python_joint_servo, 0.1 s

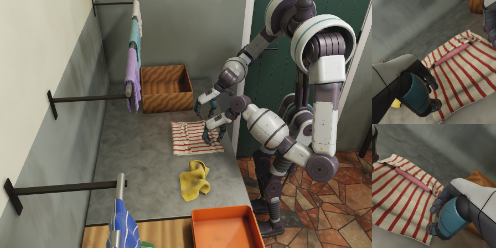R joints 18 42 -51 134 1 -85 62, 421 -107 859, 1 0 -100, 100 0 1, 24, tips 21 36 153, 30 81 155, 6 81 155. L joints 4 31 -36 134 -3 -86 47, 409 106 857, -1 0 -100, -100 -1 1, 25, tips 21 -35 153, 30 -80 155, 6 -80 155. Torso joints 566. Base. Camera 666 1351 1913, -7 -79 -60, -100 10 -1
right.servo_j([0.306, 0.739, -0.886, 2.331, 0.025, -1.477, 1.081])
right.gripper.move(0.024)
right.move_thumb(0.021, 0.036, 0.153)
right.move_index(0.030, 0.081, 0.155)
right.move_middle(0.006, 0.081, 0.155)
left.servo_j([0.075, 0.549, -0.624, 2.344, -0.045, -1.501, 0.812])
left.gripper.move(0.025)
left.move_thumb(0.021, -0.035, 0.153)
left.move_index(0.030, -0.080, 0.155)
left.move_middle(0.006, -0.080, 0.155)
torso.move(0.566)
base.move(0.000, 0.000, 0.000)

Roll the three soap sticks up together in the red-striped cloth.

right.servo_j([0.276, 0.744, -0.897, 2.331, -0.004, -1.462, 1.092])
right.gripper.move(0.025)
right.move_middle(0.006, 0.080, 0.155)
left.servo_j([0.039, 0.558, -0.635, 2.347, -0.078, -1.478, 0.825])
left.move_thumb(0.022, -0.035, 0.153)
left.move_index(0.030, -0.081, 0.154)
